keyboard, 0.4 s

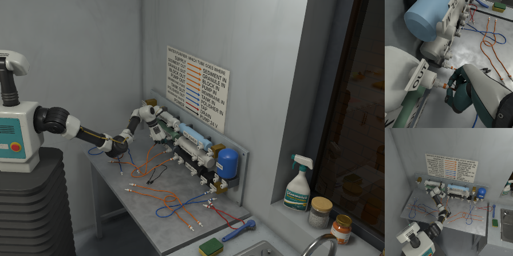R -131 999 1855, 13 84 53, 51 41 -76, 0, tips 14 38 106, 19 55 109, 6 44 66, -10 42 58, -22 42 52. Base. Camera 1970, 2 44 90, 100 -5 0

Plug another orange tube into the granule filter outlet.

> z7 thumb 0 -7 2 index -1 8 2 middle 0 -1 5 ring 0 0 3 little 0 -2 5
